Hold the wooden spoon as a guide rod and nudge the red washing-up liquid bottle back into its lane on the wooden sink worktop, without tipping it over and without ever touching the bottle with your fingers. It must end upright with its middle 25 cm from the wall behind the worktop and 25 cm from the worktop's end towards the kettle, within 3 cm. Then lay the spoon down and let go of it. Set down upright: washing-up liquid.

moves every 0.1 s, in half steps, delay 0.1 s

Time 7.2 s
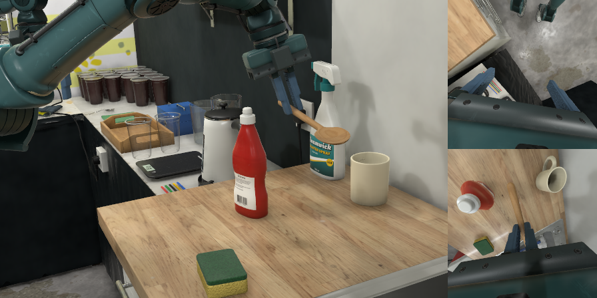C518 R527564501528596497594473522011e476502438 L394565552499600501406499534110e320517558

R413450536501514497500
R407468542501514497500e474466520
R405494547501514497500e494490523
R410516552503514496500e508504532
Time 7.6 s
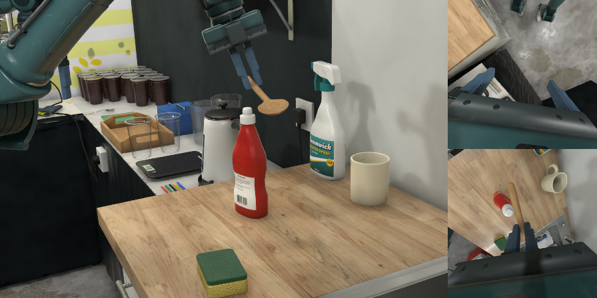C518 R508555509531595494595470512011e469493441 L394565552499600501406499534110e320517558

R421540552503514496500e514514544
R433560553501514497500e518520556
R448580552501514497500e518526565
R464590548501512497500e520532569
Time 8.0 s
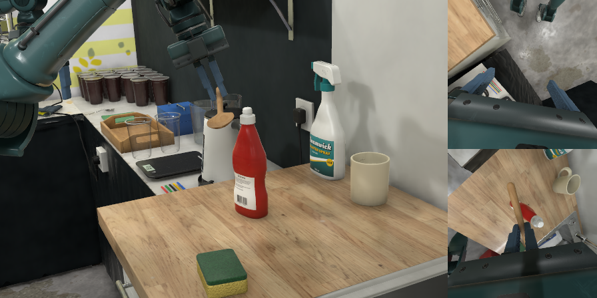C518 R491567521533594491594467501011e472496454 L394565553500600501406499534110e320517558

R482598543501510497500e519538567
R494602539501510497500e521548566
R503604537501508497500e519554562
R510604536501508497500e512550562
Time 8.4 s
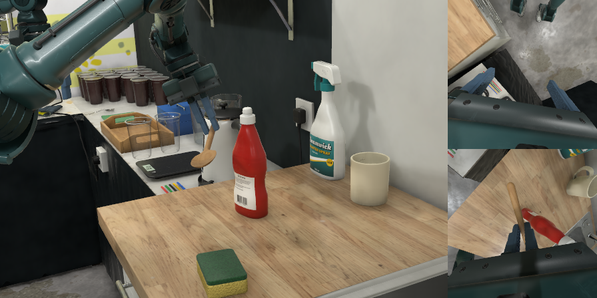C518 R488585528534593488594465495011e475503465 L394565552500600501406499534110e320517558

R515602533501508497500
R518600531501506497500
R521596527501506497500
R519586524
